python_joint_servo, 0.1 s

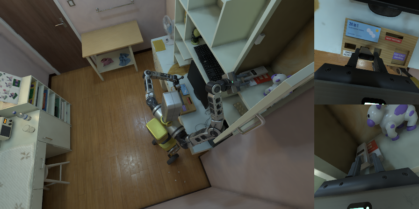R joints 150 20 -72 59 -127 99 60, 434 -215 934, 94 -32 -15, -35 -86 -37, 34. L joints 102 65 -122 103 -96 50 18, 476 318 187, 29 -12 -95, -37 -93 0, 40. Torso joints 482. Base. Camera -207 -332 1632, 22 39 -89, 79 -61 -8
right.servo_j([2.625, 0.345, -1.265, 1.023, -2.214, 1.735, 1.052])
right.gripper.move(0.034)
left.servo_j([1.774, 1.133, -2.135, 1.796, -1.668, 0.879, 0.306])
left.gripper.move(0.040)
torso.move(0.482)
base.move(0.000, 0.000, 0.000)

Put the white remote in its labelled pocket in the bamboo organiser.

right.servo_j([2.619, 0.375, -1.249, 1.036, -2.195, 1.727, 1.029])
right.gripper.move(0.033)
left.servo_j([1.719, 1.121, -2.127, 1.776, -1.695, 0.842, 0.316])
left.gripper.move(0.031)
